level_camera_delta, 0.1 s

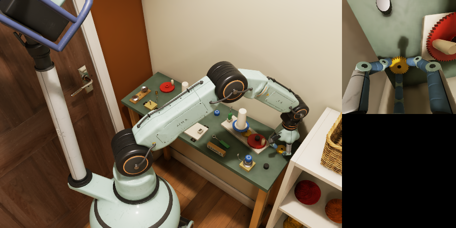R 395 1080 784, 0 100 0, -3 0 100, 36, tips 0 -26 146, 23 14 146, -22 13 146. Camera 1100, -6 73 69, 100 8 0

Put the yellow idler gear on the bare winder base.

R497458501500503500485t500515494i482489492m518490492
